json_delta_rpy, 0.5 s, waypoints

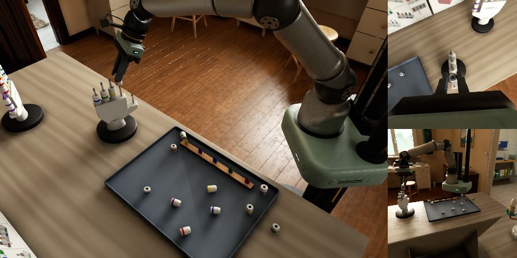R 702 -85 224, 46 19 -87, 39 -92 0, 20. Base. Camera 531 684 743, -6 -70 -71, -100 8 1

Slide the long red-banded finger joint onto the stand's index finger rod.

{"arm": {"position": {"x": 0.5, "y": 0.2, "z": -48.5}, "rotation": {"roll": 0.0, "pitch": 0.0, "yaw": -0.1}, "grip": 0.00}, "base": {"forward": -0.1, "left": 0.1, "turn_left": 0.0}}
